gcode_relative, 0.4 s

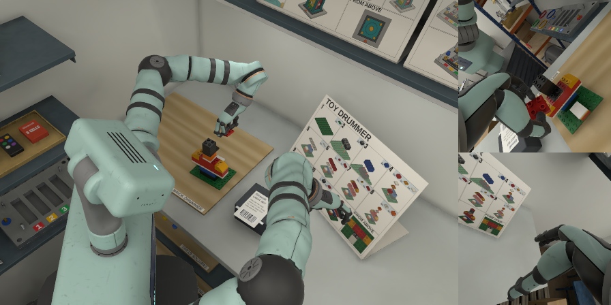R 461 87 326, 0 0 -100, 100 0 0, 81, tips 13 -10 103, 18 89 104, 3 90 105. L 289 525 185, 1 1 -100, 76 65 1, 17, tips 14 -19 91, 14 -58 92, 5 -38 53. Base. Camera 194 -455 1140, 7 68 -73, 100 -9 1

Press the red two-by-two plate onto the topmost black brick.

T1 G91 G1 X-0.5 Y-0.4 Z0.2
T2 G91 G1 X-50.8 Y-19.0 Z0.4 A0.2 B0.0 C7.8 S1.8
